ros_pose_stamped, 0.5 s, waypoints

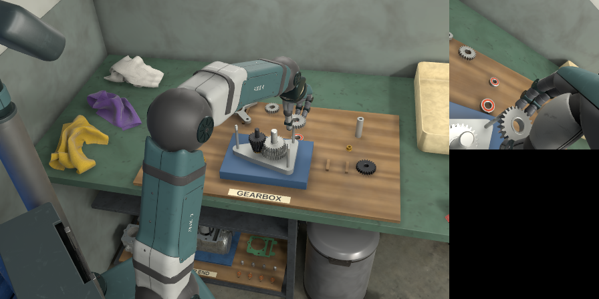R 568 247 159, -1 3 -100, 93 37 1, 45, tips 15 15 124, 24 75 125, 6 75 125. Base. Camera -69 -478 930, 37 64 -67, 83 -55 -7
pose: {position: {x: 0.5675, y: 0.2474, z: 0.1591}, orientation: {x: -0.560, y: -0.828, z: -0.011, w: 0.012}}
gripper: {position: 0.0449}
thumb: {thumb_x: 0.0154, thumb_y: 0.0154, thumb_z: 0.1241}
index: {index_x: 0.0239, index_y: 0.0751, index_z: 0.1255}
middle: {middle_x: 0.0062, middle_y: 0.0754, middle_z: 0.1251}
base: {forward: 0.0000, left: 0.0000, turn_left: 0.000}

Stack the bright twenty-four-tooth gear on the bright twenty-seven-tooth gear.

pose: {position: {x: 0.5149, y: 0.2684, z: 0.1568}, orientation: {x: -0.532, y: -0.847, z: -0.012, w: 0.017}}
gripper: {position: 0.0304}
thumb: {thumb_x: 0.0163, thumb_y: 0.0273, thumb_z: 0.1225}
index: {index_x: 0.0230, index_y: 0.0686, index_z: 0.1245}
middle: {middle_x: 0.0062, middle_y: 0.0689, middle_z: 0.1237}
base: {forward: 0.0000, left: 0.0000, turn_left: 0.001}
